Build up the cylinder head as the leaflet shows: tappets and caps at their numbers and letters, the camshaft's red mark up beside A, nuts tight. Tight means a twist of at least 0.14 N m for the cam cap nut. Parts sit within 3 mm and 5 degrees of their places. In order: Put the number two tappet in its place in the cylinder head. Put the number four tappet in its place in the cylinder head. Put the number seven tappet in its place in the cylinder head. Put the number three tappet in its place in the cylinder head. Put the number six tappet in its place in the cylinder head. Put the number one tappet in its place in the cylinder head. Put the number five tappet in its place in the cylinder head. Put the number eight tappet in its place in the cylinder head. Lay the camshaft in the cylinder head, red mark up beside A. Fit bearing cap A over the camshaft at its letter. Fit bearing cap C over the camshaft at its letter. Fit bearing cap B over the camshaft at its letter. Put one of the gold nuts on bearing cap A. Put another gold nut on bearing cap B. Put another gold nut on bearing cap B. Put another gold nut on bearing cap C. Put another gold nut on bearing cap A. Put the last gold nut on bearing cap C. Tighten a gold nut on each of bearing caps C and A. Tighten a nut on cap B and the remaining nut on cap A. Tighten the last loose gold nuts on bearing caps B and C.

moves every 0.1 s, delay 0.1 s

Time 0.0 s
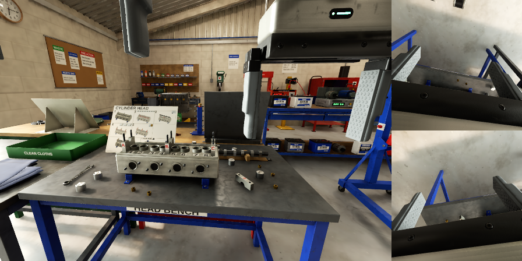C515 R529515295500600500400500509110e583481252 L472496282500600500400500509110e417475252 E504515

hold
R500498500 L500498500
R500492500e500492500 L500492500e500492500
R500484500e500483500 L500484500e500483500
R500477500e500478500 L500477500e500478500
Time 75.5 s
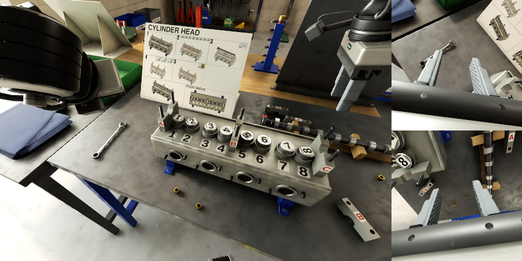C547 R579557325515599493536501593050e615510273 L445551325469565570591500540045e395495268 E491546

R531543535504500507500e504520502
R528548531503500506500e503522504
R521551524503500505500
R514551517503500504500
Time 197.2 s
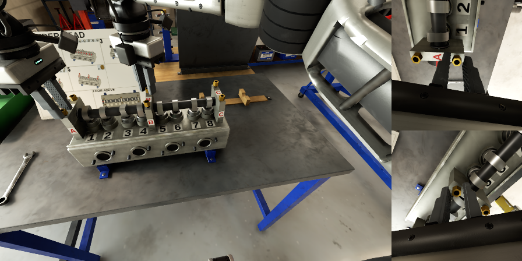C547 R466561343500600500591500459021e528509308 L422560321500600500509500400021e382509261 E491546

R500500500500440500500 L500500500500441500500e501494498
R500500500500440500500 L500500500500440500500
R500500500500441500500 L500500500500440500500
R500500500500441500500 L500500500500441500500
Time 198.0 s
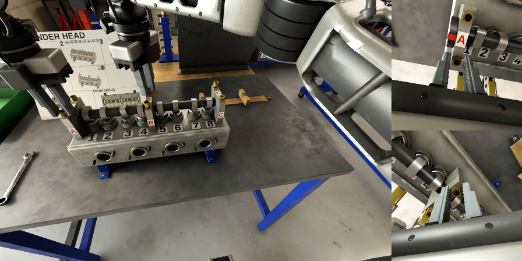C547 R466561343500600500514500599021e529513309 L422561320500600500593500537021e383504260 E491546

R500500500500440500500 L500500500500441500500e504491499
R500500500500440500500 L500500500500441500500
R500500500500440500500 L500500500500440500500
R500500500500441500500 L500500500500440500500
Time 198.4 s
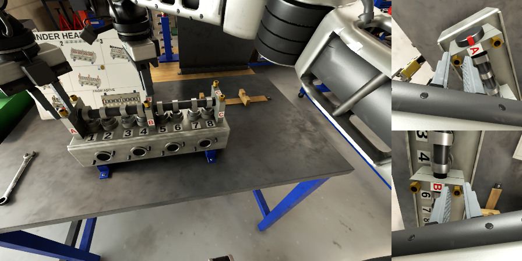C547 R466561343500600501441500581021e529514309 L422560320500600500542500591021e384502260 E491546

R500500500500441500500 L500500500499441500500e504490499
R500500500500440500500 L500500500499441500500
R500500500500444500479 L500499500500444500479
R500501500500465500500 L500500499500464500500
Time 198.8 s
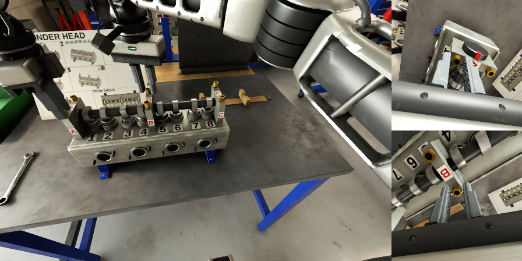C547 R466561343500600500400500507021e529515310 L422561321500600500457501590021e385498259 E491546

R500500500500487500500 L500500500
L500500500500498500500
R500500500500504500500 L500500500500504500500
R500500500500524500500 L500500500500525500500
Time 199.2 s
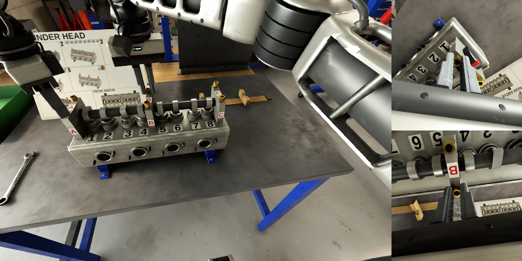C547 R466561343500600500403500476012e529516310 L422561320501600500431501572012e386497259 E491546

R500500500500546500500 L500500500500547500500
R500500500500557500500 L500500500500557500500e498507502
R500500500500559500500 L500500500500559500500
R500500500500560500500 L500500500500559500500
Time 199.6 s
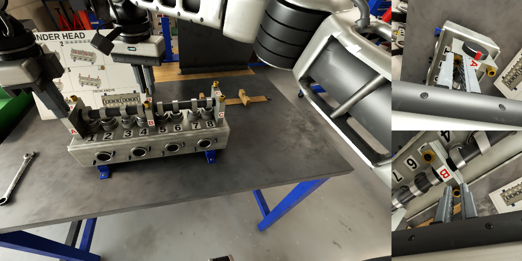C547 R466561343500600501405500530012e529515310 L422561320500600500480501598012e385500259 E491546

R500500500500560500500e500493498 L500500500500559500500
R501500500500560500500 L500500500500560500500
R501500500500560500500 L500500500500560500500e498505501
R501500500500560500500 L500500500500559500500
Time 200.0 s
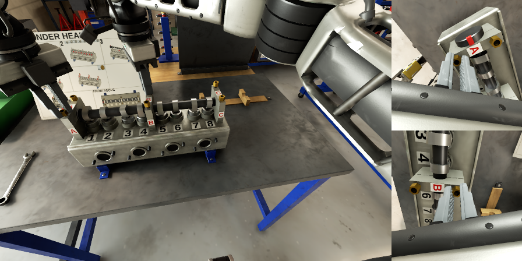C547 R466561343500600501473499596012e529512309 L422561320500600499571500571012e383504260 E491546

R501500500500559500500 L500500500500559500500
R501500500500559500500 L500500500500560500500
R501500500500560500500 L500500500500560500500e498505500
R501500500500560500500 L500500500500560500500
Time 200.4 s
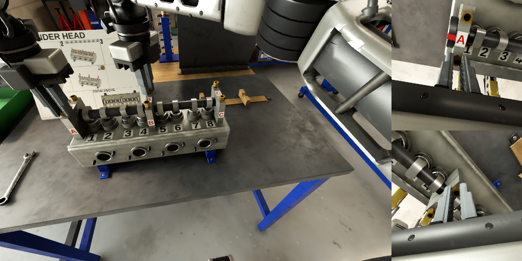C547 R466561343500600500556500583012e529511308 L422561320500600500600500492012e382507261 E491546

R501500500500559500500 L500500500500559500500
R500500499500559500500 L500500500500559500500e498505500
R500500499500560500500 L500500500500560500500
R500500499499560500500 L500500500500560500500
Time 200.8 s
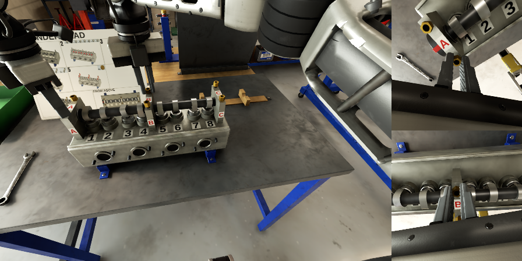C547 R466561344500600500599500510012e528510308 L422561320500600500558500419012e382509261 E491546

R500500499499559500500 L500500500500560500500e499504500
R500500499500559500500 L500500500500559500500
R500500499500560500500 L500500500500559500500
R500500499500560500500 L500500500500560500500
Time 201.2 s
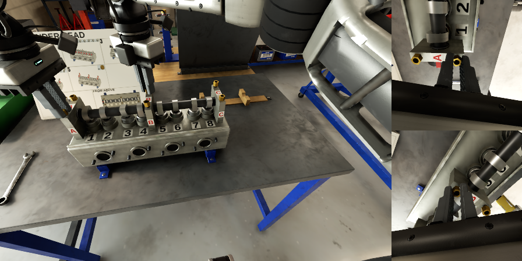C547 R466561343500600500572500430012e528508307 L422560320500600501475500403012e381511261 E491546

R500500500500559500500 L500500500500560500500e499504501
R500500500500559500500 L500500500500560500500
R500500500500556500500 L500500500500556500500
R500500500500536500500 L500500500500535500500
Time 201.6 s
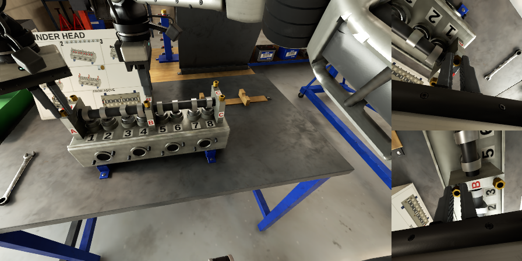C547 R466561343500600500494500400012e528506307 L422561320500600500410501457012e381513262 E491546

L500500500500513500500
R500500500500502500500
hold
R500500500500500500510 L500500500500500500510
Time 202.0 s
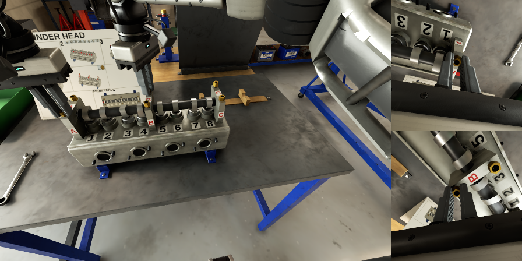C547 R466561343500600500472500404012e528506306 L422561320500600500403500477012e381514262 E491546

R500500500500500500509 L500500500500500500509
hold
hold
R500500500500496500500 L500500500500496500500
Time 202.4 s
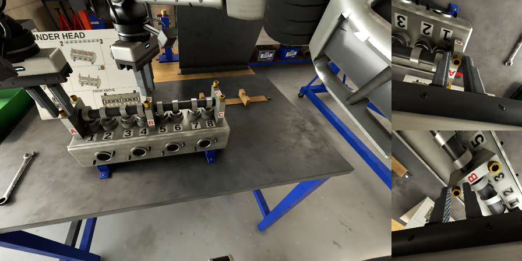C547 R466561343500600500472500404021e528506306 L422561320500600501403500477021e381514262 E491546

R500500500500476500500 L500500500500476500500e501495499
R500500500500454500500 L500500500500454500500
R500500500500443500500 L501500500500443500500
R500500500500440500500 L500500500500440500500e501495499
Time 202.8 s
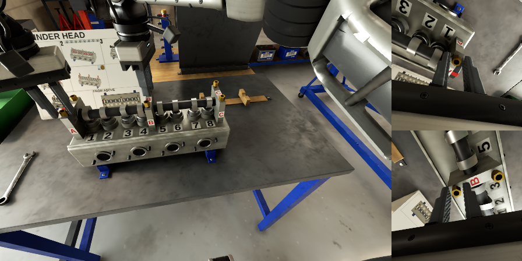C547 R466561343500600500517500401021e528507307 L422561320500600501422500437021e381512261 E491546

R500500500500440500500 L500500500500440500500
R500500500500440500500 L500500500500440500500
R500500500500441500500 L500500500500441499500e501494499
R500501500500441500500 L500500500500441500500
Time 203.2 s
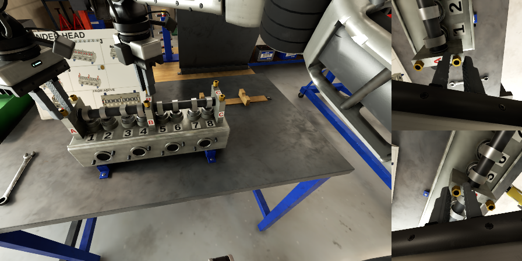C547 R466561343500600500586500450021e528509308 L422561320500600500499500400021e381510261 E491546

R500500500500440500500 L500500500500440500500
R500500500500440500500 L500500500500440500500
R499500500500440500500 L499500500500440500500e502493498
R500500500500440500500 L500500500500441500500
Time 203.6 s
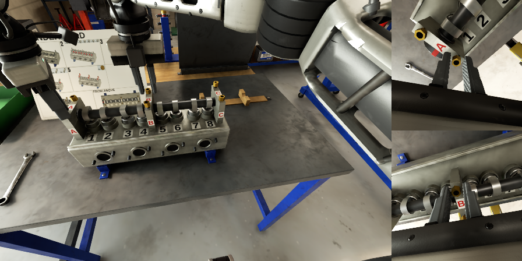C547 R466561343500600500594500534021e528512308 L422561320500600500576500435021e382508261 E491546

R500500500500441500500 L500500500500441500500
R500500500500441501500 L500500500500440501500
R500500500500440500500e501500501 L500500500500440501500e503491499
R500500500500440500500 L500500500500441500500
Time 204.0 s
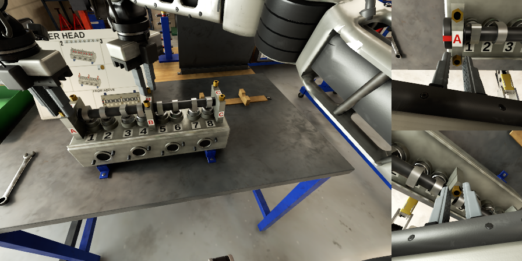C547 R466561343500600500545500589021e529513309 L422561320500600500600500505021e383506261 E491546

R500500500500441500500 L500500500500441500500
R500501500500441500500 L500500500500440500500
R500500500500440500500 L500500500500440500500e503491498
R500500500500440500500 L500500500500440500500
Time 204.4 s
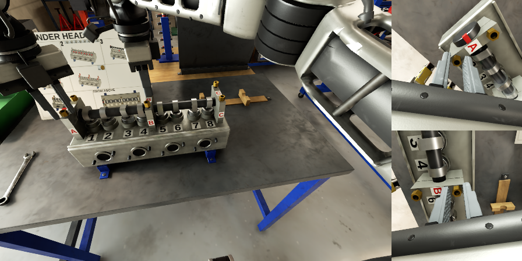C547 R466561343500600500460500592021e529514309 L422561320500600499560501580021e383503260 E491546

R500500500500441500500 L500499500500441500500
R500500500500441500500 L500500500500441500500
R500500500500440500500 L500500500500440500500e504491498
R500500500500444500479 L500500500500444500479
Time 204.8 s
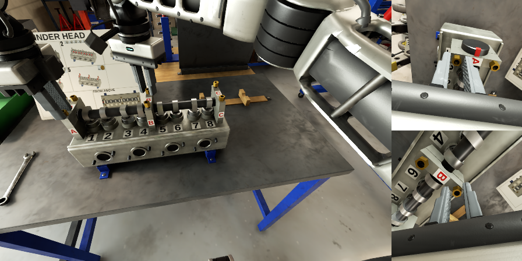C547 R466561343500600501404500529021e529515309 L422561320501600500478500598021e385500259 E491546

R500500501500465500500 L500499500500465500500
R500500501500487500500 L500500500500487500500
hold
R500500501500504500500 L500500500500504500500
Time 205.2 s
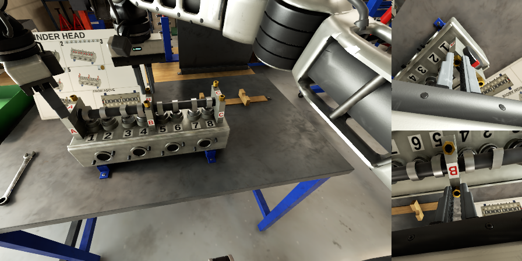C547 R466561343500600500403500476012e529516310 L422561320501600500431500573012e386498259 E491546

R500500501500525500500 L500500500500524500500
R500500501500547500500 L500500500500546500500
R500500501500558500500 L500500500500558500500
R500500501500560500500 L500500500500560500500e498506502
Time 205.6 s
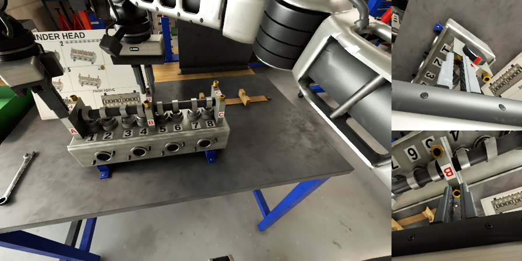C547 R466561343500600500400500509012e529515310 L422561320501600500459500591012e385499259 E491546

R500500501500560500500 L500500500500559500500
R501500501500561500500 L500500500500559500500
R501500500500561500500 L500500500500560500500
R501500500500561500500 L500500500500560500500e498505501
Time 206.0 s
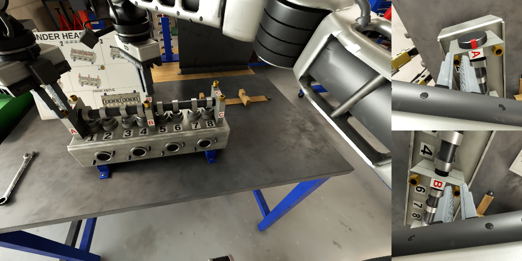C547 R466561343500600500452500588012e529514309 L422561320500600499553500585012e383504260 E491546

R501500500500560500500 L500500500500559500500
R501500500500560500500e500493498 L500500500500559500500
R501500500500560500500 L500500500500560500500
R501500500500561499500 L500500500500560500500
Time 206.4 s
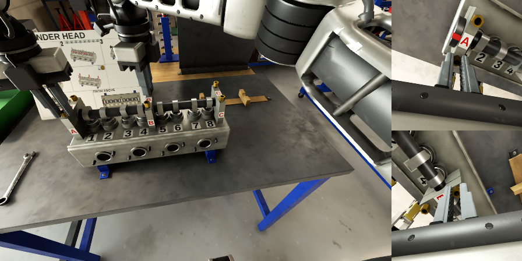C547 R466561343500600500525500597012e529513309 L422561320500600499597500524012e383505260 E491546

R501500500500561499500 L500500500500559500500e498504500
R501500499500560500500 L500500500500559500500
R501500499500559500500 L500500500500560500500
R501500499499559500500 L500500500500560500500
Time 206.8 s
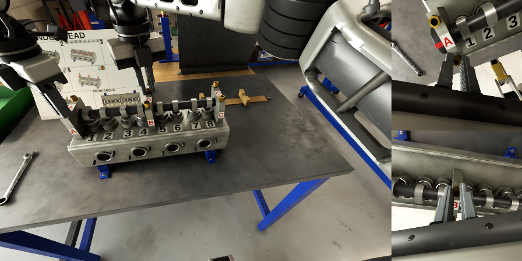C547 R466561344500600500591500542012e529511308 L422561320499600500581500442012e382508261 E491546

R500500499499560500500 L500500500500560500500e499504500
R500500499499560500500 L500500500500559500500
R500500499499559500500 L500500500500559500500
R500500499499559500500 L500500500500560500500e499503500
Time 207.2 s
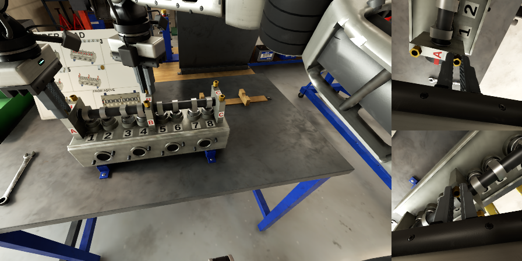C547 R466561344500600500590500457012e528509308 L422561320500600500507501400012e381510261 E491546

R500500499499560500500 L500500500500560500500
R500500499499560500500 L500500500500560500500
R500500500499559500500 L500500500500559500500
R500500500500555500500 L500500500500555500500
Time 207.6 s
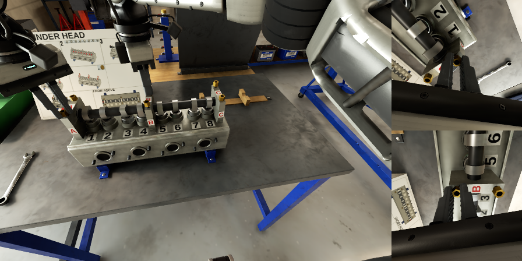C547 R466561343500600500525500403012e528507307 L422561320500600501428501431012e381512261 E491546

R499500500500536500500 L500500500500536500500e500500500
hold
R500500500500502500500
hold
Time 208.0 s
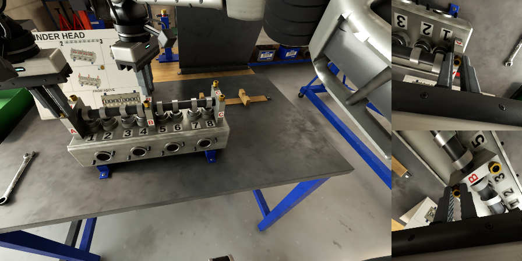C547 R466561343500600500472500404012e528506306 L422561320500600501403500477012e381513261 E491546

hold
R499500500500500500510 L500500500499500500510
R499500500500500500509 L500500500499500500509
R500500500 L500500500500500500500
hold
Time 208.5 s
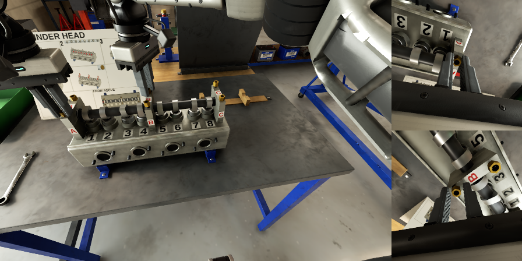C547 R466561343500600500472500404021e528506306 L422561320500600500403500477012e381513262 E491546

hold
hold
R500500500500496500500 L500500500500496500500
R500500500500476500500 L500500500500476500500
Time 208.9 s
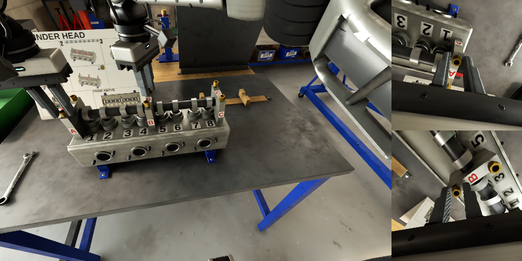C547 R466561343500600500473500404021e528506306 L422561320500600500403500477021e381513262 E491546

R500500500500454500500 L500500500500454500500
R500500500500443500500 L500500500500443500500
R500500500500441500500 L500500500500441500500e501494499
R500500500500440500500 L500500500500440500500
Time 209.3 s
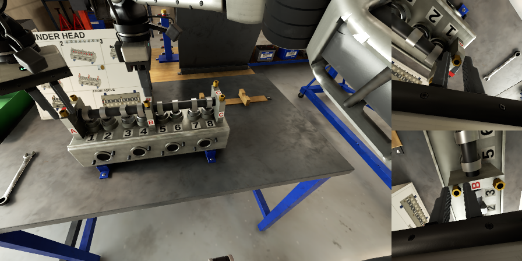C547 R466561343500600500537500407021e528508307 L422561320500600500438500422021e381512261 E491546

R500500500500440500500 L500500500500440500500
R500501500500440500500 L500501500500440500500e501494498
R500500500500440500500 L500500500500441500500
R500500500500440500500 L500499500500441500500
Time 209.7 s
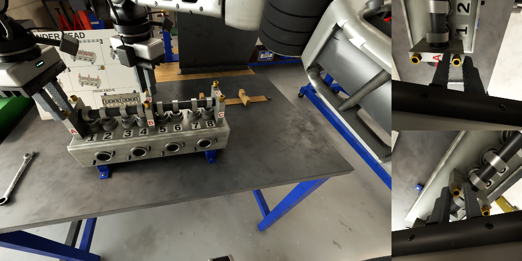C547 R466561343500600500595500470021e528510308 L422561320500600500520500402021e382509261 E491546

R500500500500441500500 L500500500500440500500
R500501500500441500500 L500500500500440500500e502493499
R500500500500440500500 L500500500500440500500
R500499500500440500500 L500500500500441500500
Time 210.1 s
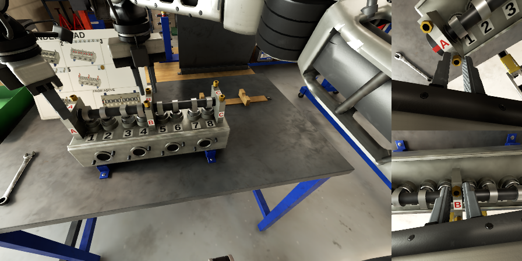C547 R466561343501600500585500553021e528512309 L422561320500600500588500453021e382507261 E491546

R499500500500440501500 L500500500500441500500
R499500500500441501500 L500500500500440501500e503492499
R500500500500441500500 L500500500500440501500
R500500500500440500500 L500500500500441500500
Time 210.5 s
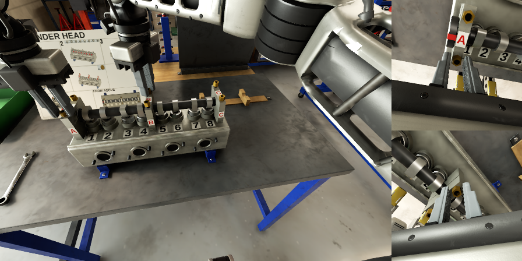C547 R466561343500600500524500597021e529513309 L422561320500600500596500527021e383505260 E491546

R500500500500440500500 L500500500500441500500e502492498
R500500500500441500500 L500500500500440500500
R500500500500441500500 L500499500500440500500
R500501500500440500500 L500500500500440500500
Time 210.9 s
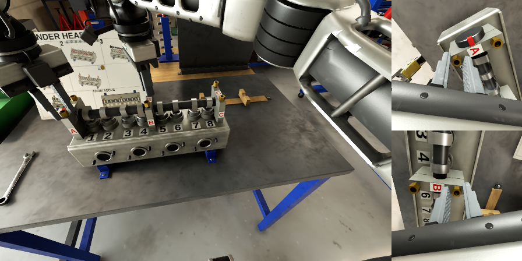C547 R466561343500600500441500581021e529515309 L422561320500600499542501591021e384502260 E491546

R500500500500440500500 L500500500500440500500e504491498
R500500500500440500500 L500500500500441500500
R500500500500445500479 L500500500500445500479
R500500500500465500500 L500500500500465500500
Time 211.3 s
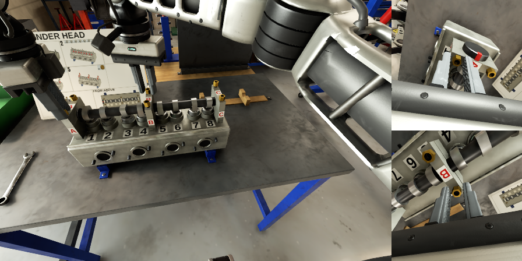C547 R466561343500600500400500507021e529516310 L422561320500600500457500590021e385499259 E491546

R500500500500486500500 L500500500500486500500
hold
R500500500500504500500 L500500500500504500500
R500500500500525500500e500495499 L500500500500525500500
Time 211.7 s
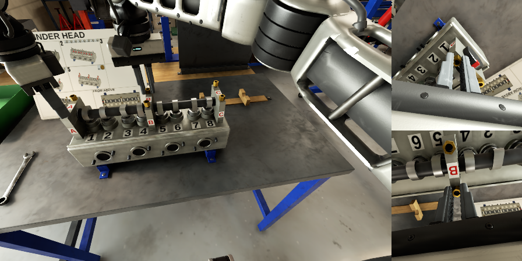C547 R466561343500600500403500475012e529516310 L422561320500600500431500572012e386498259 E491546

R500500500500547500500 L500500500500547500500
R500500500500557500500 L500500500500557500500e498506502
R500500500500559500500 L500500500500559500500
R500500500500560500500 L500500500500559500500
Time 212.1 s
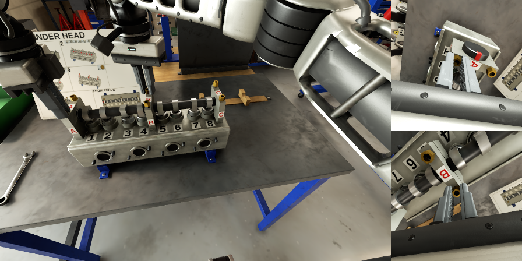C547 R466561343500600500405500530012e529514309 L422561320500600500480500598012e385500259 E491546

R500500500500560500500 L500500500500559500500
R500500500500559500500 L500500500500559500500e498505501
R500500500500559500500 L500500500500560500500
R500500500500560500500 L500500500500560500500
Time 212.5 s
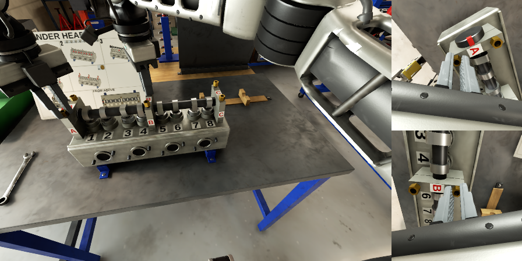C547 R466561343500600500462500592012e529513309 L422561320500600500562500579012e383503260 E491546

R500500500500560500500 L500500500500559500500
R500500500500560500500 L500500500500559500500e498505501
R500500500500559500500 L500500500500559500500
R500500500500559500500 L500500500500560500500
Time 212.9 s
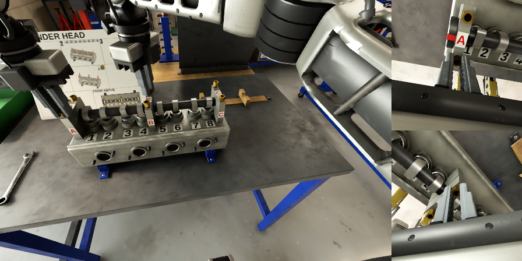C547 R466562343500600500547500588012e529512309 L422561320500600500600500504012e382506260 E491546

R500500500500560500500 L500500500500560500500
R500500500500560500500 L500500500500559500500e499504500
R500500500500559500500 L500500500500559500500
R500500500500559500500 L500500500500559500500
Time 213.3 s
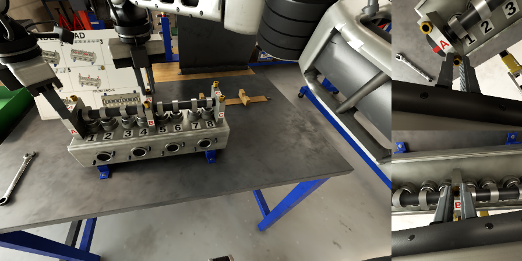C547 R466561343500600500599500511012e528511308 L422561320500600500559500419012e382509261 E491546

R500500500500560500500 L500500500500560500500e499504501
R500500500500560500500 L500500500500560500500
R500500500500560500500 L500500500500560500500
R500500500500560500500 L500500500500560500500
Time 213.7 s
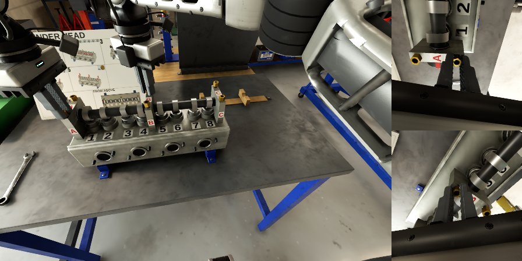C547 R466562343500600500580500439012e528510308 L422561320500600500487500401012e381511261 E491546

R500500500499557500500e498493497 L500500500500557500500e500502500
R500500500499538500500 L500500500500537500500
R500500500500516500500 L501500500500515500500
L500500500500504500500
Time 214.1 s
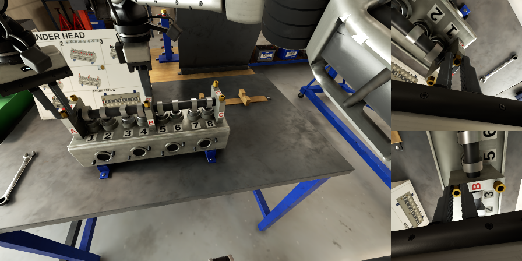C547 R466562343500600500517500402013e528507307 L422561321500600500424500435013e381512261 E491546

hold
hold
R501500500500501500515 L500500500500501500515
hold
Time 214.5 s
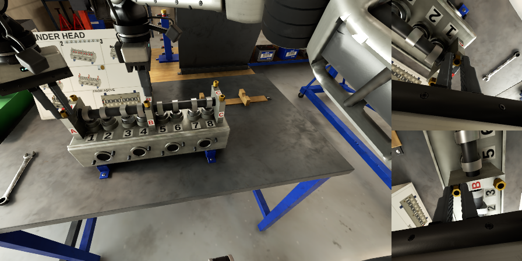C547 R466562343500600500516500401015e528507307 L422561321500600500423500436019e381512261 E491546

R500500500
hold
R500499500500499500500
R501491500500496500500
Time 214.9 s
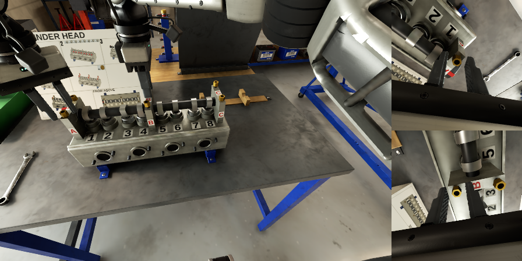C547 R466562343500600500516500401028e528507307 L422561321500600500422500437028e381512261 E491546

R502481500500491500500
R505476501500479500500
R510477502500466500500 L500499500500499500500
R516481503500458500500 L501491500500496500500
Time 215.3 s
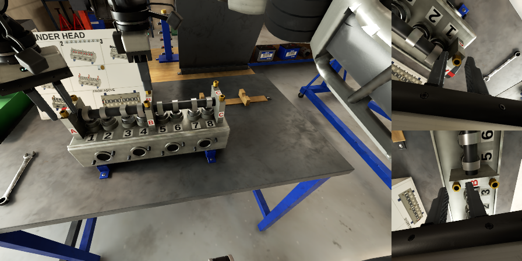C547 R467554344500600500538500407028e529504306 L422561321500600500423500437028e381512262 E491546

R519486503500456500500 L502481500500490500500
R520491503500455500500 L506476501500478500500
R519495503500454500497 L512478502500466500500
R518497503500454500500 L517484503500458500500
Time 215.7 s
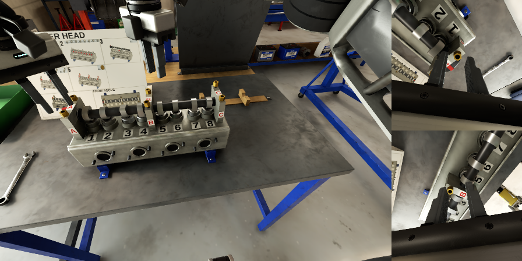C547 R474549345500600500581500442028e535503307 L423555321500600500434500425028e382509262 E491546

R518498503500454500500 L519489503500455500497e512486508
R518499503500454500500 L519494503500454500500e512486508
R517499503500454500500 L519497503500453500500e512488508
R517499503500454500500 L519500504500453500500e511490507
